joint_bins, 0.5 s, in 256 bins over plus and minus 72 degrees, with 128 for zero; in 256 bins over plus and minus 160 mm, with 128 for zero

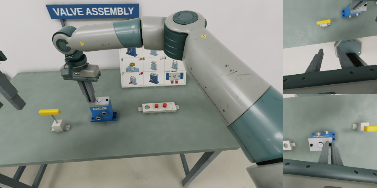R joints 103 -7 -99 76 -75 83 94, 568 174 138, 0 0 -100, 22 98 0, 9. L joints 113 63 -78 128 -61 108 -111, 406 323 296, 0 0 -100, -2 -100 0, 48. Torso joints 678. Camera 138 -5 558, 72 -8 -69, -10 -99 0

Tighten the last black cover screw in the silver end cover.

128 128 128 129 128 127 129 47 128 128 128 128 128 128 128 96 128
